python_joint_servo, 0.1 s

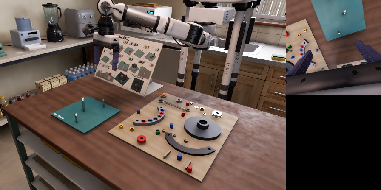R joints -17 105 79 67 85 102 134, 839 -188 239, 10 -1 -99, -11 -99 0, 110. Torso joints 660. Base. Camera 1442 431 536, -73 -51 -46, -58 81 2
arm.servo_j([-0.297, 1.826, 1.376, 1.175, 1.480, 1.775, 2.343])
arm.gripper.move(0.110)
torso.move(0.660)
base.move(0.000, 0.000, 0.000)

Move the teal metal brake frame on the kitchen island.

arm.servo_j([-0.249, 1.789, 1.419, 1.130, 1.532, 1.711, 2.329])
arm.gripper.move(0.070)
